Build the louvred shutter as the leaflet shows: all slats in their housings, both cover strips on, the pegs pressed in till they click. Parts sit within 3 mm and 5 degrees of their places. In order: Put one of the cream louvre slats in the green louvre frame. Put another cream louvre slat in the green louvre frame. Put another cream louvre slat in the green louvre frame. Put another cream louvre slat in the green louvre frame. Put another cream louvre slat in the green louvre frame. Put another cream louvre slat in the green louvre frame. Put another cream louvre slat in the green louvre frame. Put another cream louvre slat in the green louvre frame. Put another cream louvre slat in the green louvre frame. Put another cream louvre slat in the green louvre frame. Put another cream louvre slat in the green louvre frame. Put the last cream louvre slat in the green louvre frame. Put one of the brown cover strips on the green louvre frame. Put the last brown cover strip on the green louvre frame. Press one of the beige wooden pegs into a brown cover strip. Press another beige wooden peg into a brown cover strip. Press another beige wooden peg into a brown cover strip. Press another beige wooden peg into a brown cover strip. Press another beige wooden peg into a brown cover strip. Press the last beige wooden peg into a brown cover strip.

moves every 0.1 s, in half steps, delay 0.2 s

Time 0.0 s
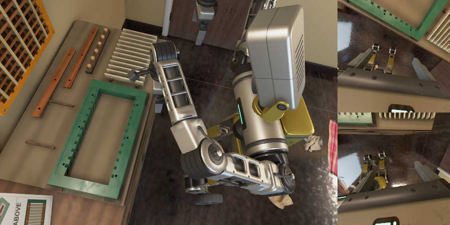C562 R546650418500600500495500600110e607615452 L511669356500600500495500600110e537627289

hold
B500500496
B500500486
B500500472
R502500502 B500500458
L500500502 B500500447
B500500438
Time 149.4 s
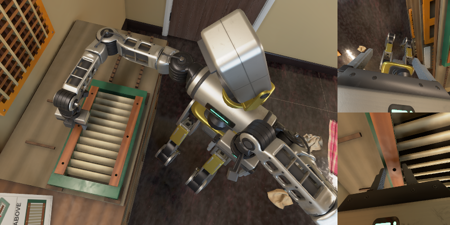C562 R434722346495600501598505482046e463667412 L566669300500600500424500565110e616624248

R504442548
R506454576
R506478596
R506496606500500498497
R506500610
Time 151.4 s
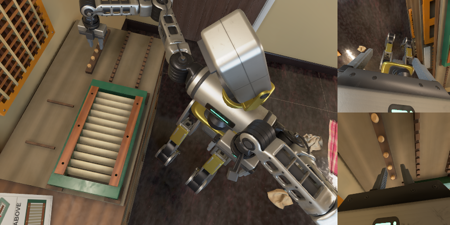C562 R441710446499600500598501481037e512659456 L566669300500600500424500565110e616624248

R506502610500500498500e496502500
R508508606
R506516598
R504520580
R502516556
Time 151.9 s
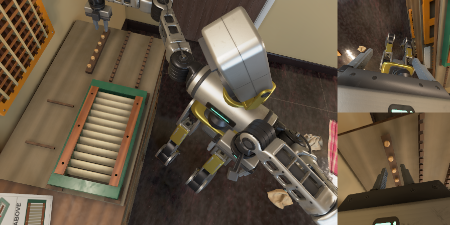C562 R443711475500600499598500481037e513660457 L567669300500600500424500565110e616623248

R500512532
hold
hold
hold
hold
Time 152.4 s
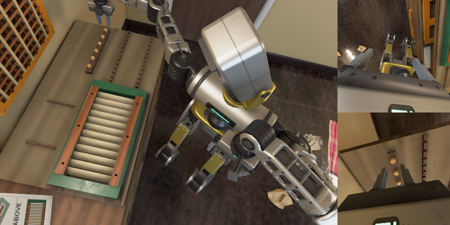C562 R443714486500600500598500481037e509661456 L566669300500600500424500565110e616623248

hold
R500522506
R500544512
R498552510
R500546506
R500530502
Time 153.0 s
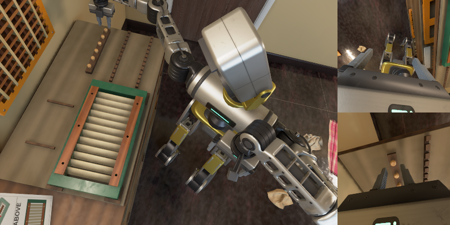C562 R443719487500600500598500481037e508662455 L567669300500600500424500565110e616623248

R500514500
hold
hold
R502500500500500500463
hold
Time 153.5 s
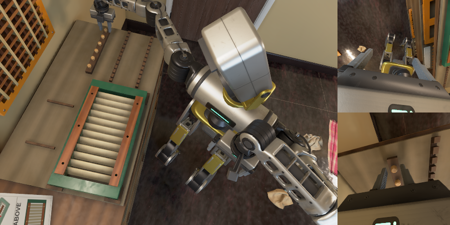C562 R443726488500600500598500481037e507665455 L566669300500600500424500565110e616623248

hold
hold
R500496502
R500478500
R500456498
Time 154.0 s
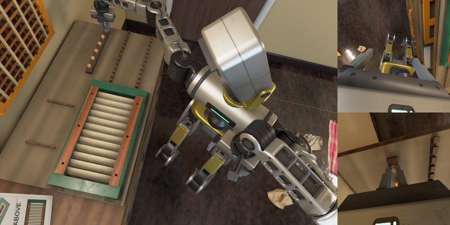C562 R443726488500600500598500481016e507665455 L566669300500600500424500565110e616623248

R500434494
R500424486e508474502
R498436458e520482504
R498456428
R500478408
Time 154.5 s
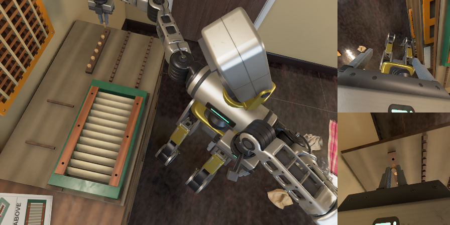C562 R443711485500600500598500481016e509660456 L566669300500600500424500565110e616623248

R500492400
R500500396
R500502394e506506502
R498502394e498512500
R498500394
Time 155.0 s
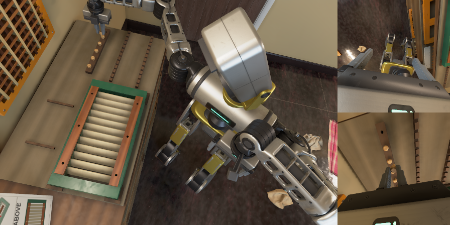C562 R443707460500600501598500481016e515657457 L566669300500600500424500565110e616624248

R498500394
R500500394
R500500396
R500500396e462508488
R498500396
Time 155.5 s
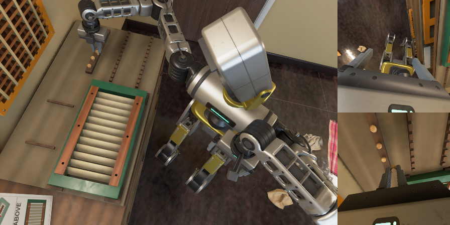C562 R443707432500600501598500481016e511658456 L567669300500600500424500565110e616623248

R498500396
R500502396
R500502398
R500510404
R500518414
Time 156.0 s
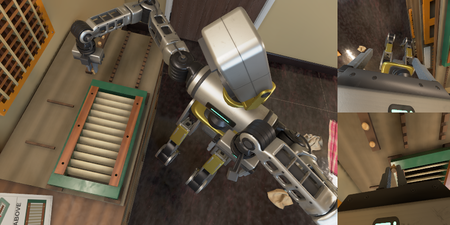C562 R443707404500600500598500481016e499658451 L567669300500600500424500565110e616623248

R500522440
R500522464
R500514484
hold
hold
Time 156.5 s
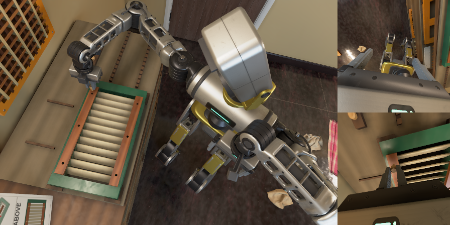C562 R443712387500600500598500481016e487659444 L566669300500600500424500565110e616623248

hold
hold
R496504494
R496510490
R496512492
R498508496
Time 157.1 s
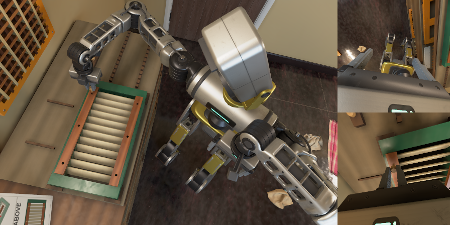C562 R442713386500600500598500481016e486659443 L567669300500600500424500565110e616623248

R500508500
R500510500
R500512500
R500510500
R500506500
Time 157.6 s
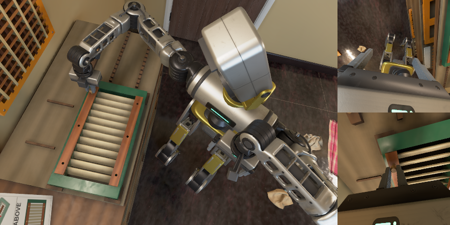C562 R442715385500600500598500481016e485659443 L566669300500600500424500565110e616623248

hold
hold
R500510500
R500518500
R500524500
R500526500
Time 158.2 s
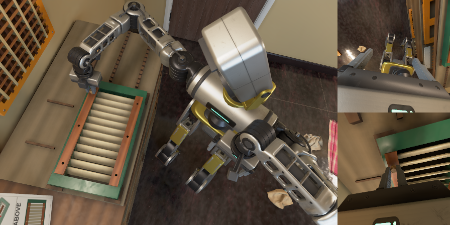C562 R442717385500600500598500481016e485659443 L567669300500600500424500565110e616623248

R498526502
R498528502
R498524502
hold
R498512502e500508502
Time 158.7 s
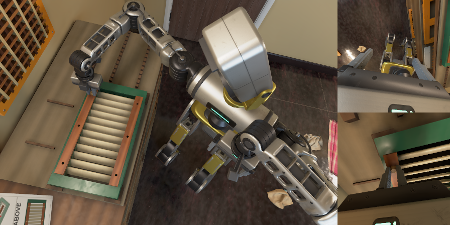C562 R442721385500600500598500481017e485659442 L567669300500600500424500565110e616623248

R498504502
R498500502
R498498502
R498496502
hold
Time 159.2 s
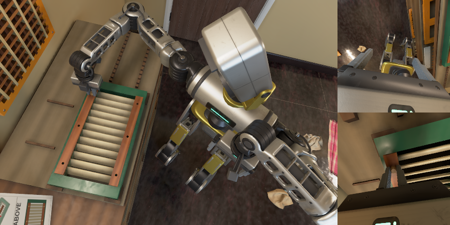C562 R442721385500600500598500481017e485660442 L567669300500600500424500565110e616623248

hold
R498498502500500502519
R498496502
R500478502
R502458504
R500446526
R498448554
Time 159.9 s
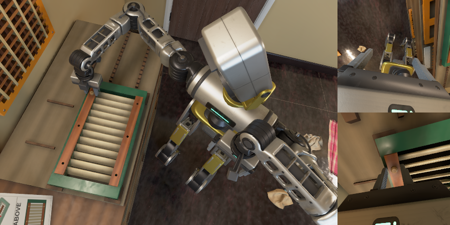C562 R442719385499600500598500481036e485659443 L566669300500600500424500565110e616623248

R498468582
R500490598e558496536
R500500604e560500534
R498502606e556500528
R498502606e550496522
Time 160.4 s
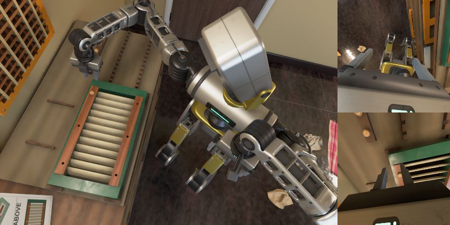C562 R442709401499600500598501481036e496658450 L567669300500600500424500565110e616623248

R498504606e544500518
R498502606
R498502604
R498502604
R498502606e514500504
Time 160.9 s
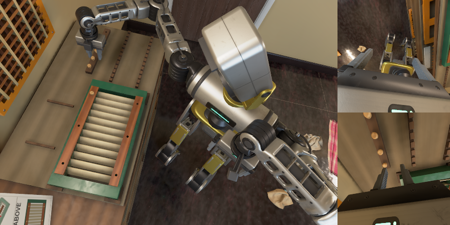C562 R441710430500600499598500481036e509658456 L566669300500600500424500565110e616623248

R498502606e508502502
R498504604502500500500e502504502
R498510598e494506500
R498520586
R498520564
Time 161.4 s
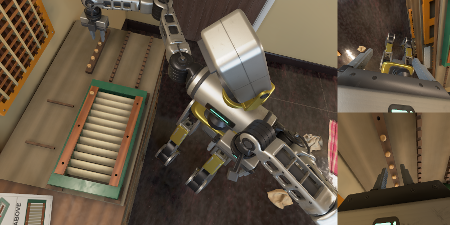C562 R441710458500600500598500481036e513658457 L566669300500600500424500565110e616623248

R498514542
R500508520
hold
hold
hold
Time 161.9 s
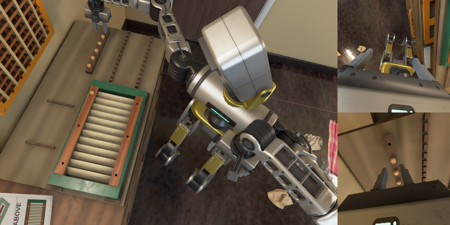C562 R441714474500600500598500481036e511659456 L566669300500600500424500565110e616623248

hold
R500514504
R500528508
R500538508
R500540506
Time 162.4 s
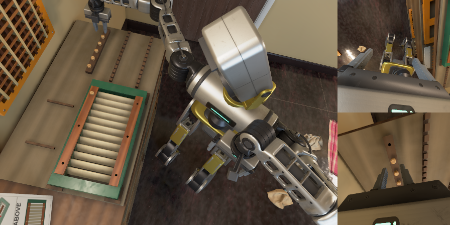C562 R441715474500600500598500481036e511659456 L567669300500600500424500565110e616623248

R500536504
R500528502
R500518500
R500508500
hold
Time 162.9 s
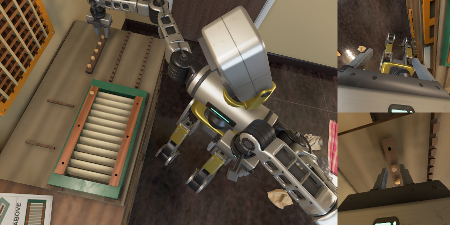C562 R441725475500600500598500481036e510662456 L566669300500600500424500565110e616623248

hold
R500500500500500500465
hold
hold
hold
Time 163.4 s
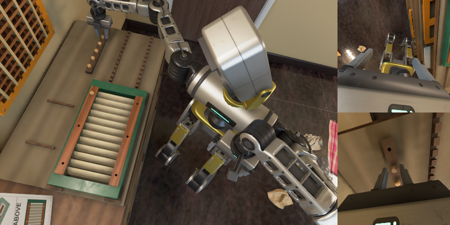C562 R441726475500600500598500481018e510663456 L566669300500600500424500565110e616623248

R500498500
R500478500
R500454498e502492502
R500432494
R500424484
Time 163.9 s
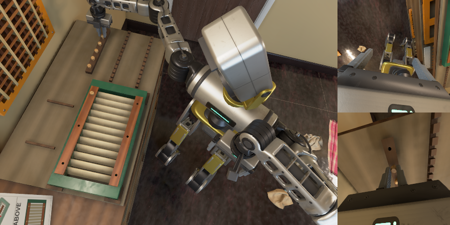C562 R441723475500600500598500481016e510662456 L566669300500600500424500565110e616623248

R500436454
R496458422
R496480402e500494500
R496494396e498504500
R496500394e490508498
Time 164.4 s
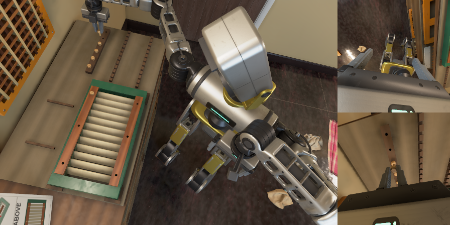C562 R440707463499600501598501481016e512657456 L567669300500600500424500565110e616623248

R494500392
R494502392
R494500392
R496500394
R496500394e456504482
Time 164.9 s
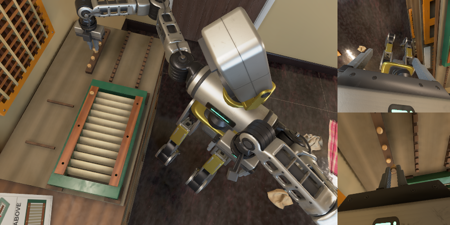C562 R439707434500600501598501481016e509657455 L566669300500600500424500565110e616623248

R496500392e450510478
R494500392
R494500394
R496500394
R496500392
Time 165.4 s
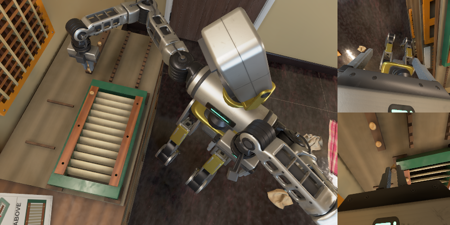C562 R438707405500600501598500481016e496658450 L566669300500600500424500565110e616623248

R494500394
R494500394
R494500394
R494500394
R496502394
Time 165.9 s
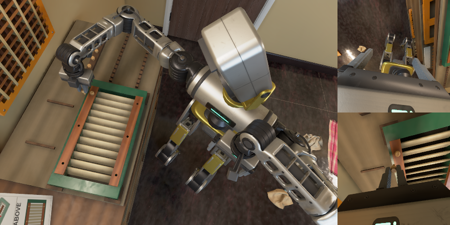C562 R436707377500600500598500481016e479660437 L566669300500600500424500565110e616623248

R496510400
R496518412e462508432
R498522436e476504452
R498522462
R498514484
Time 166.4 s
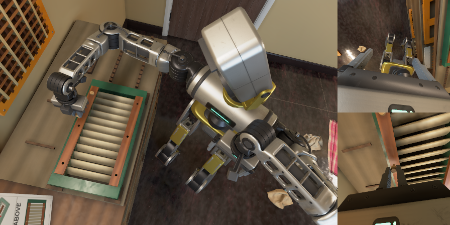C562 R435709351500600501598500482016e465664417 L566669300500600500424500565110e616623248

hold
R500500500
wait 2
R500506494
R498510490
R498512492
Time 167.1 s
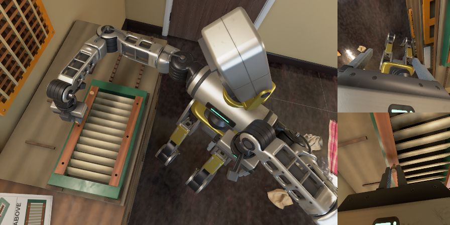C562 R435712347500600500598500481016e463664413 L566669300500600500424500565110e616623248

R498510498
R500510500
R500510500
R500510500
R500510500
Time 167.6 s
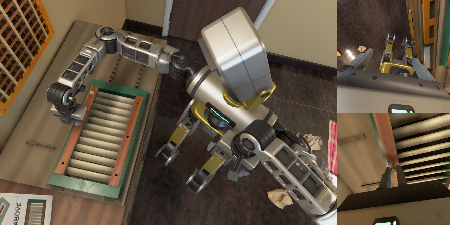C562 R434715346500600500598500481016e463665412 L566669300500600500424500565110e616623248

hold
hold
hold
R500510500
R500520500
R500526500
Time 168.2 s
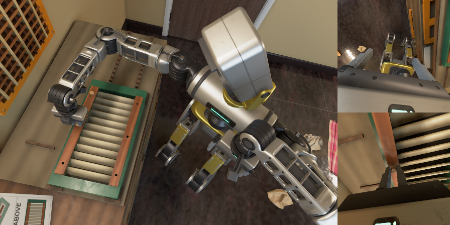C562 R434716346500600500598500481016e463665412 L567669300500600500424500565110e616623248

R500524500
R498526500
R498532502
R500528502
hold
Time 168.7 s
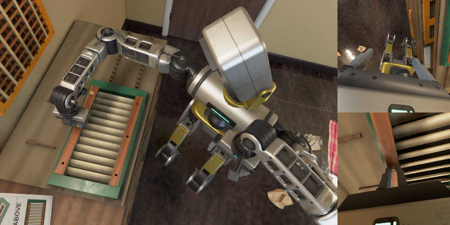C562 R435720346499600500598501481016e463666412 L567669300500600500424500565110e616623248

R500512502
R500506502
R500500502
R500498502
R500496502
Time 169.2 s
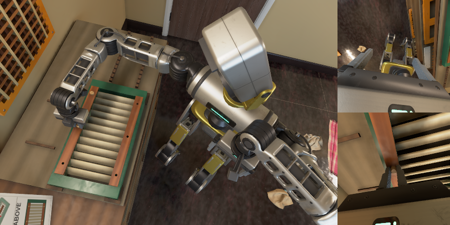C562 R435721346499600500598500481017e463666412 L567670300500600500424500565110e616623248

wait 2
R500498502500500500519
R500496502
R500476502
R498456504
R500446528
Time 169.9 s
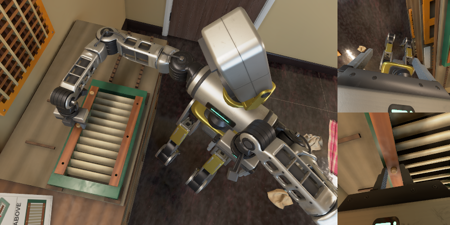C562 R435721346500600500598500481036e463666412 L567669300500600500424500565110e616623248

R502448558
R504468586
R504490602
R502502608
R502502608
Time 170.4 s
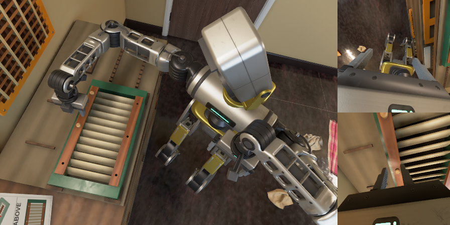C562 R435709357499600500598501482036e467663421 L567669300500600500424500565110e616623248

R504502608
R504502608e560490560
R504502610e562496554
R504500610
R504502610
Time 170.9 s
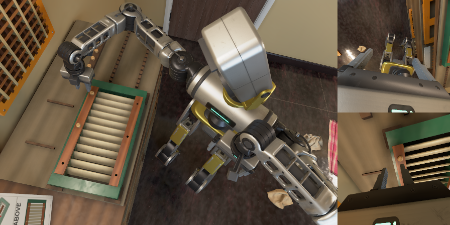C562 R436709386500600500598500482036e483659441 L567669300500600500424500565110e616623248

R504502608
R502502608
R502500608
R504500608e540502518
R504502608
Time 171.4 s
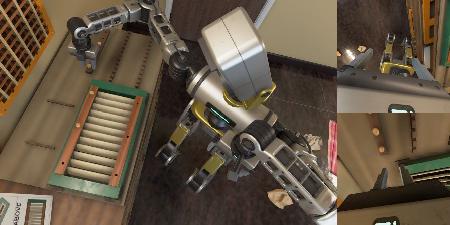C562 R437710416500600500598500482036e500656452 L566669300500600500424500565110e616623248

R504504608
R504504608
R502510602
R502518592
R502518568e504512502
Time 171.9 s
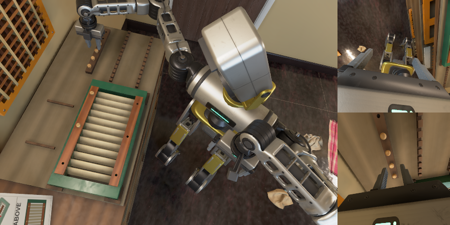C562 R438710445500600499598500482036e509656456 L567669300500600500424500565110e616623248

R502514544
R500508522
hold
hold
hold
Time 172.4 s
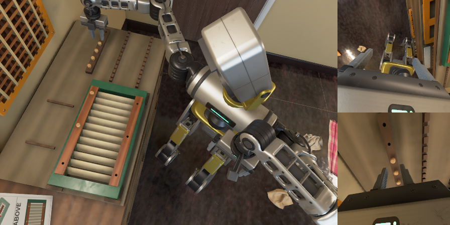C562 R438714461500600500598500482036e511658456 L566669300500600500424500565110e616624248

hold
R500514504
R500528506
R500538508
R500540506
